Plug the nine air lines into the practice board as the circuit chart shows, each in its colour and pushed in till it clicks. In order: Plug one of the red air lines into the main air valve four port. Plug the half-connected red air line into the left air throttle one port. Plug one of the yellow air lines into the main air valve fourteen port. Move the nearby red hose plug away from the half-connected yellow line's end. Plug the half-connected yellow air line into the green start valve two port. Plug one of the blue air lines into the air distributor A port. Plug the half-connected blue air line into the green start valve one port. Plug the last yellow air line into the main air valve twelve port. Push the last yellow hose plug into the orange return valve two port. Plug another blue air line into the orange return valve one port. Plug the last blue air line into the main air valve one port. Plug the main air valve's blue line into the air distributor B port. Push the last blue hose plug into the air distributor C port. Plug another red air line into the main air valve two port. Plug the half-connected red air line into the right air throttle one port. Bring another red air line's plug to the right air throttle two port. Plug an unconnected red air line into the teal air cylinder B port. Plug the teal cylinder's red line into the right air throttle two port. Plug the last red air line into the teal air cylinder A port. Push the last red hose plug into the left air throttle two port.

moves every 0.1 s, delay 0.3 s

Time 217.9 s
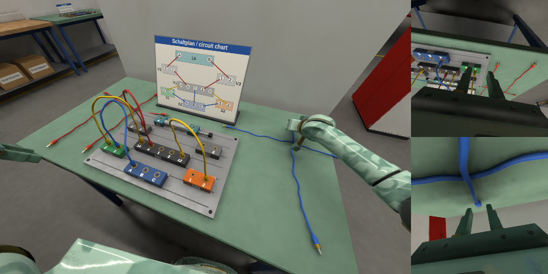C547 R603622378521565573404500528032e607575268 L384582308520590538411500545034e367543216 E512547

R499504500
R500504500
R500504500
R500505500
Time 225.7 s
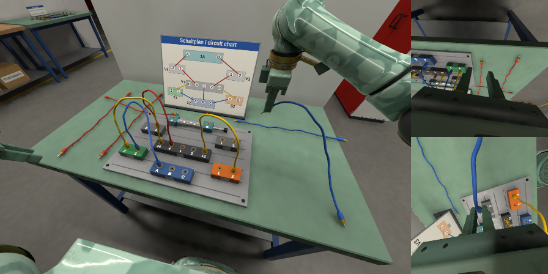C547 R548571346504600499466500406013e588535291 L384582308520590538411501545034e368543216 E512547

R506499504500498500500 B495511495
R506499503 B496510495
R505499503 B497509495
R506500503500499499500 B497508496
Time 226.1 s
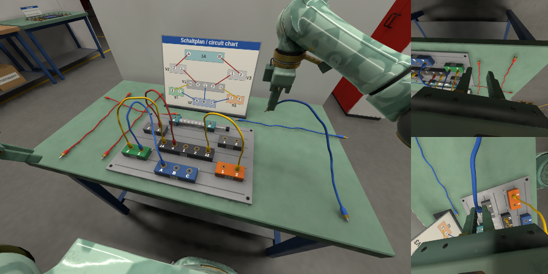C547 R551571348503600499468500405013e588535291 L384582308520590538411500545034e367543216 E512547

R505500503 B497507497
R503499501 B498506497
R502499501 B498504498
B499503498
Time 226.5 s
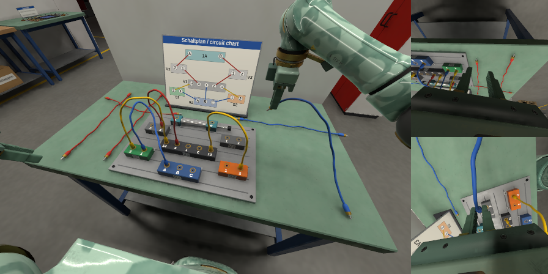C547 R553571349504600499469500405013e588536291 L384582308520590538411501545034e367543216 E512547

R502499500 B499502499
R501499500
hold
hold
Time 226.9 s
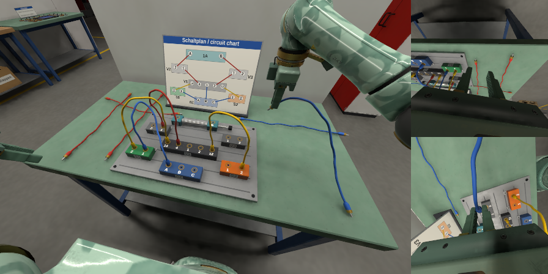C547 R554571350504600499469500405013e588536291 L384582308520590538411501545034e367543216 E512547

R500500500500499501500
hold
R501499500500500500500
hold
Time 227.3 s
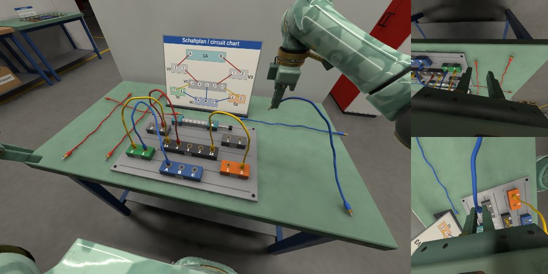C547 R554571350503600499469500405013e588536291 L384582308520590538411501545034e367543216 E512547

R500500499
hold
hold
R499499498500499499500
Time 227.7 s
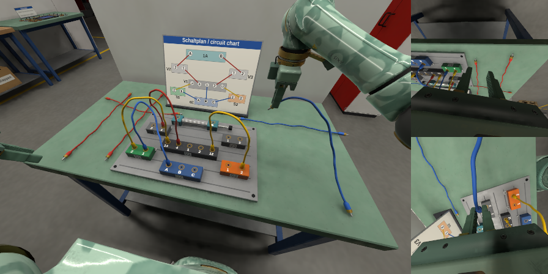C547 R554571350503600499469500405013e588536291 L384582308520590538411501545034e367543216 E512547

R495500488499495497500
R490500477498491495500
R487499469498488493500
R485499465498485491500
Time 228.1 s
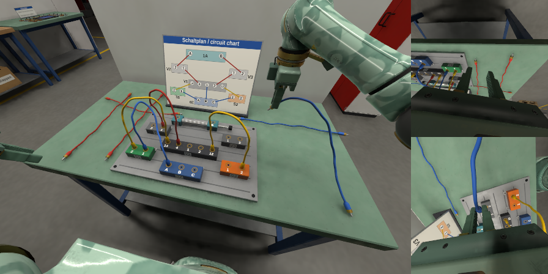C547 R553571348505600499473500404013e589535291 L384582308520590538411501545034e367543216 E512547

R484500463498485491500
R484500463498485491500
R484499464499485491500
R484499465499485491500e495478499
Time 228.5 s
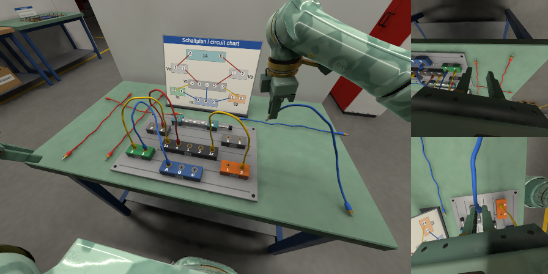C547 R546571334518598500494501400013e592531289 L384582308520590538411501545034e367543216 E512547

R484501467499485491500
R484503470500485491500
R484506476502484491500
R484509482502484491500
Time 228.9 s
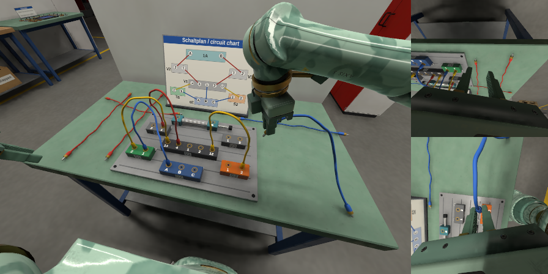C547 R539570318530595506517500401013e590523289 L384582308520590538411500545034e367543216 E512547

R484513490502485492500
R484518498503485492500e478505508
R484523505504485492500e479510508
R484526511504485493500e479524509
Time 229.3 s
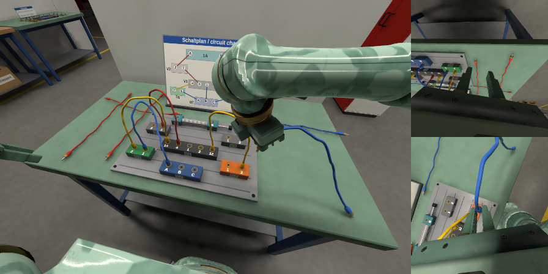C547 R532575310540590518540500409013e582522292 L384582308520590538411500545034e368543216 E512547

R484529516505484493500e482535508
R484532520505484493500e484540506
R485532519505485494500
R487532516505487496500
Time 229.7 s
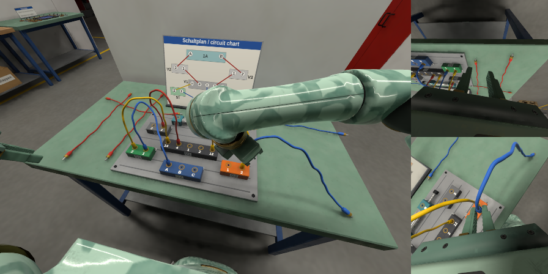C547 R525587314544583533561499421013e573532295 L384582308520590538411501545034e368543216 E512547

R492527510504492498500
R497521504502497499500
R500511501
R500503500
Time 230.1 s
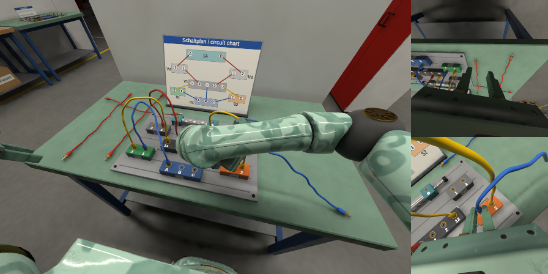C547 R519600321543578546574500432013e568550295 L384582308520590538411500545034e368543216 E512547

hold
hold
R501500500
R500502500
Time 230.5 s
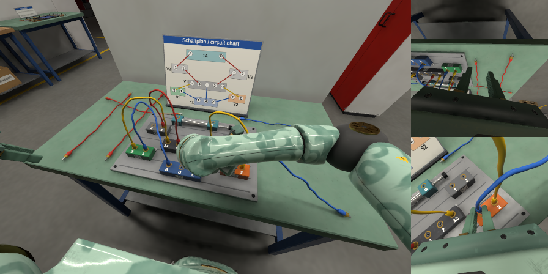C547 R519603321542577547574500433013e568553295 L384582308520590538411501545034e368543216 E512547

R500504499
R500504499500500501500
R500504499
R500504499
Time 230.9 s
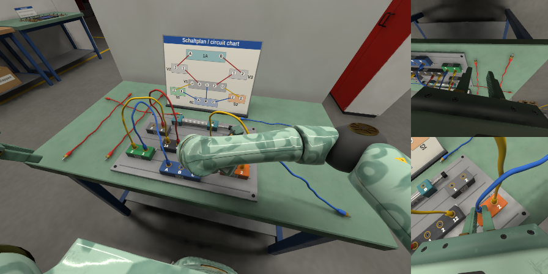C547 R519604321543577547574500433013e568554295 L384582308520590538411501545034e368543216 E512547

R499504499499500500500
R499505499e500500500
R500505500e500498501
R501504500
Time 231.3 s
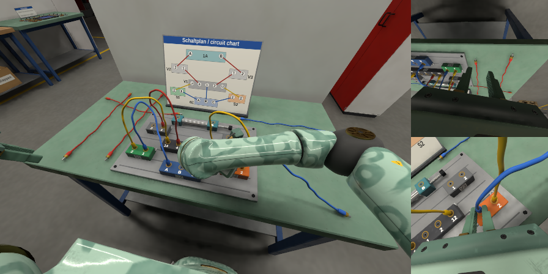C547 R519606321542578546574500433013e568556294 L384582308520590538411501545034e367543216 E512547

R500503500
R500504499
R500504499
hold
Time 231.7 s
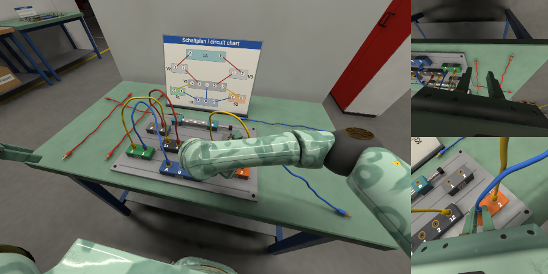C547 R519608321542578546574500433013e568556294 L384582308520590538411500545034e367543216 E512547

hold
R500506500
R500509500
R500510499
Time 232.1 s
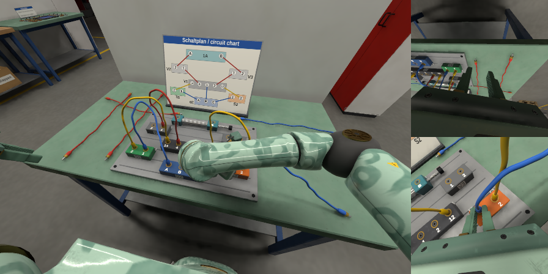C547 R519609321542578547574500433013e568557294 L384582308520590538411500545034e368543216 E512547

R500512499
R500516499
R500518499
R500518499
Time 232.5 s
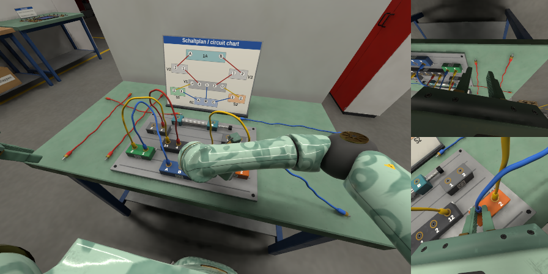C547 R518610322543577548574501433013e567558294 L384582308520590538411500545034e367543216 E512547

hold
hold
hold
R500509499
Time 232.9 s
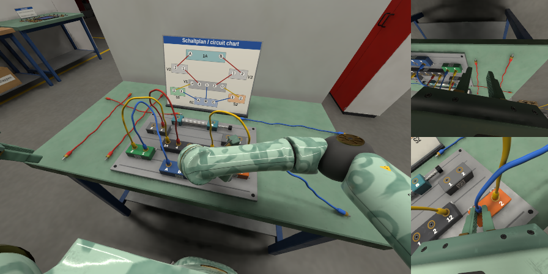C547 R519612322543576548574500433013e567560294 L384582308520590538411500545034e367543216 E512547

R500505499
R500502499
R500499498
R500498498
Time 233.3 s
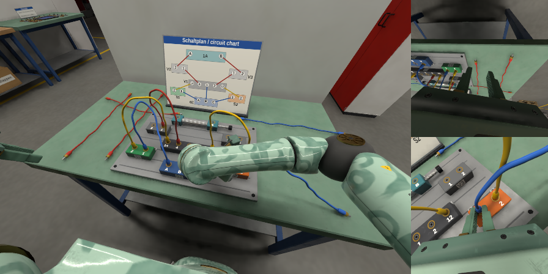C547 R519611321543577547574500433013e567559294 L384582308520590538411500545034e367543216 E512547

hold
hold
R500499499500500500500
hold
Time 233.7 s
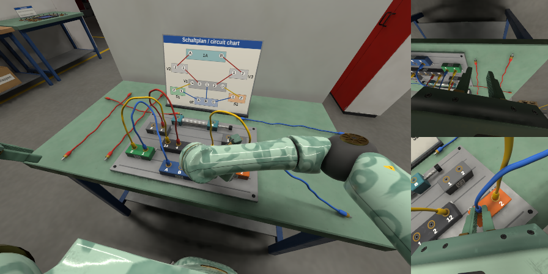C547 R519611321542578546574500433013e568559293 L384582308520590538411501545034e367543215 E512547

hold
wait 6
R500499499500500500514 L500490499497500502503
R499498498 L500478498494500503500
R494492493 L500469497491500504500
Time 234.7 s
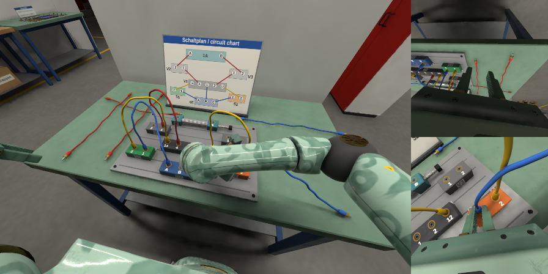C547 R519611321541578547574500433013e569560293 L384582308520590538411501545034e368543215 E512547

R490486486 L499463497488500505500e494475524
R493480481499503500500 L499460497487501506500e495474529
R502477479499506501500 L500461497488501506500e497474527
R520477479498510502500 L501468497491500505500e499479522
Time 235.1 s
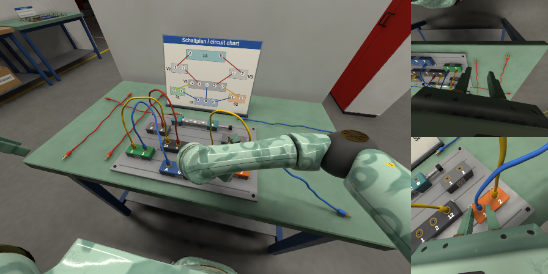C547 R516608318541578547575501433027e566554295 L383569307514596526410501545037e365533223 E512547

R538478481498514502500 L501476498493500504500
R546481481498517502500 L500487499
R547483481497517503507 L500496500
R546486480498517503500e542479487
